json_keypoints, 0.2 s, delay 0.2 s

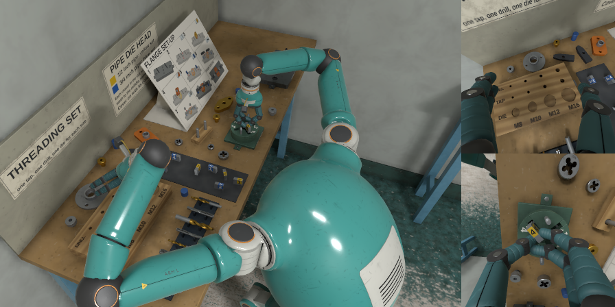R 429 -198 79, 0 3 -100, 87 49 2, 0, tips 0 -11 145, 12 9 145, -12 -6 135. L 470 299 199, 66 11 -75, 0 -99 -14, 126, tips 0 75 145, 12 -74 147, -12 -74 147. Base. Camera -173 567 980, 45 -50 -74, -74 -67 0
{"right": {"points": [429.1, -201.0, 198.5, 420.7, -202.5, 78.3, 438.1, -192.7, 78.7], "thumb": [0.0, -10.5, 145.5], "index": [11.5, 8.9, 145.4], "middle": [-11.5, -5.5, 134.5]}, "left": {"points": [391.5, 285.5, 288.8, 470.4, 226.2, 188.8, 469.7, 370.9, 209.3], "thumb": [0.0, 75.1, 145.4], "index": [11.5, -74.1, 146.5], "middle": [-11.5, -74.1, 146.5]}, "base": [0.0, 0.0, 0.000]}

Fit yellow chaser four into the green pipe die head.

{"right": {"points": [428.8, -201.3, 185.8, 420.5, -202.6, 65.7, 437.9, -192.8, 66.0], "thumb": [0.0, 0.3, 140.3], "index": [11.5, 0.5, 142.0], "middle": [-11.5, -8.2, 133.4]}, "left": {"points": [391.5, 285.5, 288.6, 470.5, 226.2, 188.6, 469.7, 370.9, 209.0]}, "base": [-0.2, 0.0, 0.000]}
